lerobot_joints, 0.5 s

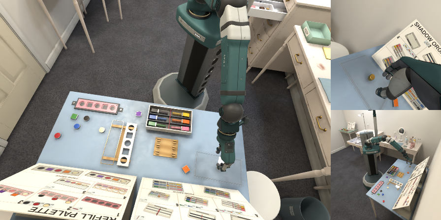R joints -56 64 62 18 -1, 463 622 893, 1 -2 -100, 54 84 -1, 37, tips 15 21 125, 21 72 125, 4 73 125. Torso joints 679. Base. Camera 790 572 1599, -35 -33 -88, -79 61 9
{"j1.pos": -56.0, "j2.pos": 63.6, "j3.pos": 62.2, "j4.pos": 17.9, "j5.pos": -1.5, "grip.pos": 38, "thumb_x.pos": 15.0, "thumb_y.pos": 20.7, "thumb_z.pos": 124.6, "index_x.pos": 20.8, "index_y.pos": 72.3, "index_z.pos": 125.3, "middle_x.pos": 4.5, "middle_y.pos": 72.7, "middle_z.pos": 125.2, "t1.pos": 678.5, "forward.pos": 0.0, "left.pos": 0.0, "turn_left.pos": 0.0}

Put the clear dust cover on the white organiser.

{"j1.pos": -58.0, "j2.pos": 68.6, "j3.pos": 51.7, "j4.pos": 22.9, "j5.pos": 0.1, "grip.pos": 38, "thumb_x.pos": 15.1, "thumb_y.pos": 20.6, "thumb_z.pos": 124.6, "index_x.pos": 20.7, "index_y.pos": 72.4, "index_z.pos": 125.3, "middle_x.pos": 4.5, "middle_y.pos": 72.7, "middle_z.pos": 125.2, "t1.pos": 678.5, "forward.pos": 0.0, "left.pos": 0.0, "turn_left.pos": 0.0}
